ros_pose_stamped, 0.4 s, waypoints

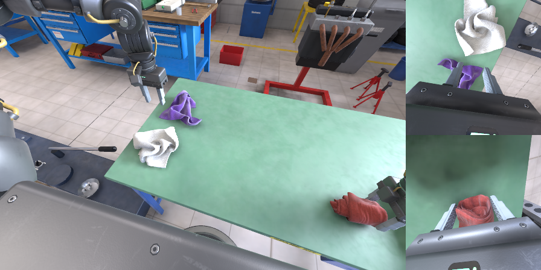R 365 -477 831, -21 1 -98, -98 6 21, 75. L 512 305 1001, 0 0 -100, 0 100 0, 46. Base. Head 15 52. Camera 123 20 1368, 59 16 -79, 26 -97 0
right_pose: {position: {x: 0.3654, y: -0.4773, z: 0.8313}, orientation: {x: 0.682, y: -0.724, z: -0.076, w: 0.072}}
right_gripper: {position: 0.0755}
left_pose: {position: {x: 0.5124, y: 0.3055, z: 1.0006}, orientation: {x: -0.001, y: 1.000, z: -0.001, w: 0.000}}
left_gripper: {position: 0.0463}
base: {forward: 0.0000, left: 0.0000, turn_left: 0.000}
head: {pan: 0.263, tilt: 0.907}

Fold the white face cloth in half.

right_pose: {position: {x: 0.3655, y: -0.4775, z: 0.8338}, orientation: {x: 0.681, y: -0.724, z: -0.076, w: 0.073}}
right_gripper: {position: 0.1003}
left_pose: {position: {x: 0.5123, y: 0.3052, z: 1.0010}, orientation: {x: -0.001, y: 1.000, z: -0.001, w: 0.000}}
base: {forward: -0.0001, left: 0.0000, turn_left: -0.001}
head: {pan: 0.262, tilt: 0.907}
